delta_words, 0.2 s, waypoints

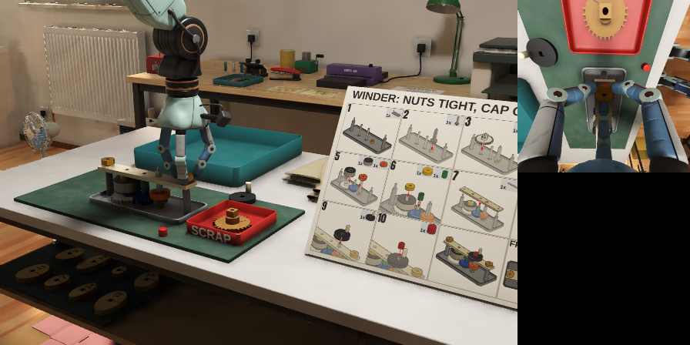R -142 362 1111, -1 100 1, -88 -1 -48, 27, tips 0 -21 147, 19 11 146, -19 11 147. Base. Camera 460, 0 31 95, 100 1 0

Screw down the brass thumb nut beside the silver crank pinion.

R right 0 tipaway 0 close 18t500505500i497498500m504498500
